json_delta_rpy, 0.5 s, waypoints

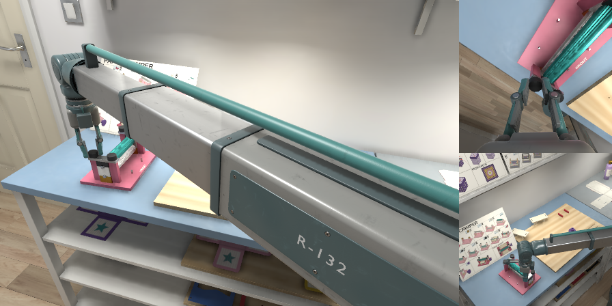R 787 -455 116, 1 -1 -100, -75 -66 0, 24. Base. Camera 279 109 529, 17 -84 -52, -97 -23 5

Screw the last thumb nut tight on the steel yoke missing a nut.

{"arm": {"position": {"x": -0.7, "y": 0.7, "z": -1.0}, "rotation": {"roll": 0.0, "pitch": 0.5, "yaw": -70.4}, "grip": 0.15}}
